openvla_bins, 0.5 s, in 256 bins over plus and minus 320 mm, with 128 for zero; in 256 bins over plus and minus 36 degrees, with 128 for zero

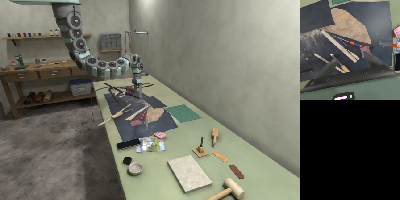R -101 -48 1496, 2 92 40, 39 37 -85, 101. Base. Camera 775, -1 -91 -41

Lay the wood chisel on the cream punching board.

88 144 126 127 89 111 112 128 128 128
